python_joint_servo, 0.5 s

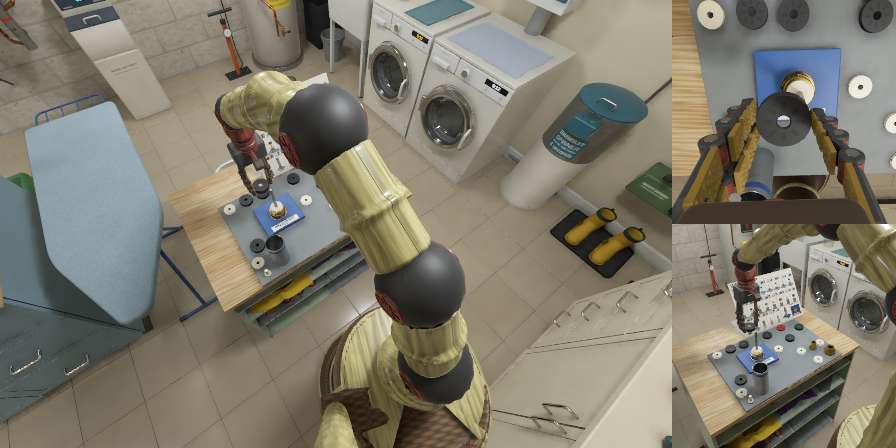R joints -28 29 21 73 0 55 3, 636 322 1024, 1 1 -100, 42 -91 -1, 52. Torso joints 258. Camera 44 184 1732, 48 -10 -87, -19 -98 0
arm.servo_j([-0.484, 0.505, 0.366, 1.279, 0.009, 0.969, 0.048])
arm.gripper.move(0.052)
torso.move(0.258)

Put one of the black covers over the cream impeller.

arm.servo_j([-0.451, 0.493, 0.386, 1.308, 0.002, 0.940, 0.020])
arm.gripper.move(0.043)
